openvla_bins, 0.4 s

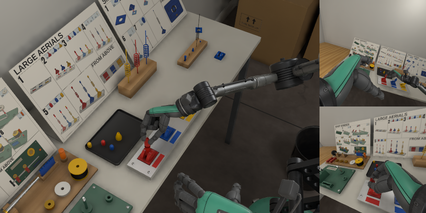R -35 101 1199, -38 91 14, -86 -41 32, 0, tips 15 37 124, 16 60 125, 7 45 62, -10 42 56, -22 42 51. L 101 159 801, -4 -25 97, 98 15 8, 96, tips 15 12 123, 21 -106 124, 4 -106 125, -13 -107 122, -28 -104 102. Base. Camera 1081, 0 -65 -76

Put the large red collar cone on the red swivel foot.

128 131 132 128 128 128 0 128 128 128 128 128 128 128 128 128 128 128 128 128 128 128 128 128 128 128 128 128 255 128 128 128 128 128 128 128 128 128 128 128 128 128 128 128 128 128 128
